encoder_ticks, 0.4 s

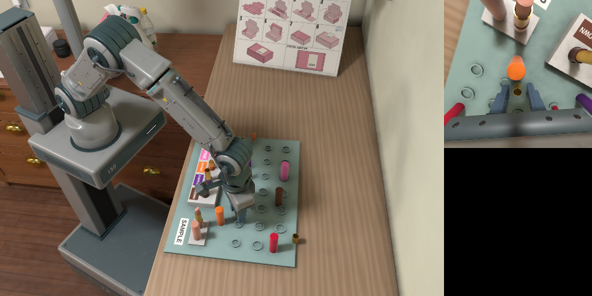R joints 12 40 11 95 -10 45 -51, 604 -38 28, 0 1 -100, -82 58 0, 32. Torso joints 515. Camera 927 -548 912, -39 57 -72, 86 51 -6
2186,2505,2176,3134,1937,2563,1462,32,515

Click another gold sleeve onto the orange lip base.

2187,2506,2177,3133,1937,2563,1462,0,515
